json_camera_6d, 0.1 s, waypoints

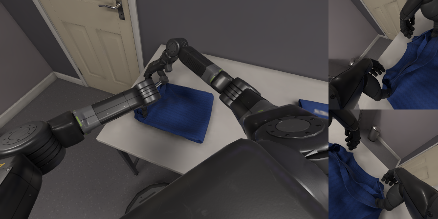R -41 -138 774, 6 58 81, -98 -12 16, 55, tips 15 12 124, 21 82 125, 4 82 125, -13 82 122, -28 85 110. L -113 6 674, 5 61 79, 76 50 -43, 53, tips 15 -13 124, 21 -81 125, 4 -81 125, -13 -81 121, -28 -83 109. Base. Head -31 54. Camera 1423, 1 -57 -82
{"right": {"position": [-0.041, -0.138, 0.774], "rotation": [-0.192, 0.807, -0.558, -0.979, -0.122, 0.161], "gripper": 0.055, "thumb": [0.015, 0.012, 0.124], "index": [0.021, 0.082, 0.125], "middle": [0.004, 0.082, 0.125], "ring": [-0.013, 0.082, 0.122], "little": [-0.028, 0.085, 0.110]}, "left": {"position": [-0.113, 0.006, 0.674], "rotation": [0.653, -0.620, 0.435, 0.756, 0.496, -0.427], "gripper": 0.053, "thumb": [0.015, -0.013, 0.124], "index": [0.021, -0.081, 0.125], "middle": [0.004, -0.081, 0.125], "ring": [-0.013, -0.081, 0.121], "little": [-0.028, -0.083, 0.109]}, "base": [0.000, 0.000, 0.000], "head": [-0.549, 0.950]}

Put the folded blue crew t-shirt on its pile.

{"right": {"position": [-0.043, -0.138, 0.774], "rotation": [-0.192, 0.807, -0.558, -0.979, -0.121, 0.161], "gripper": 0.062, "thumb": [0.015, 0.008, 0.124], "index": [0.021, 0.086, 0.125], "middle": [0.004, 0.086, 0.125], "ring": [-0.013, 0.086, 0.122], "little": [-0.028, 0.088, 0.110]}, "left": {"position": [-0.114, 0.004, 0.676], "rotation": [0.646, -0.628, 0.434, 0.762, 0.494, -0.419], "gripper": 0.059, "thumb": [0.015, -0.009, 0.124], "index": [0.021, -0.085, 0.125], "middle": [0.004, -0.085, 0.125], "ring": [-0.013, -0.085, 0.121], "little": [-0.028, -0.087, 0.109]}, "base": [0.000, 0.000, 0.000], "head": [-0.547, 0.950]}
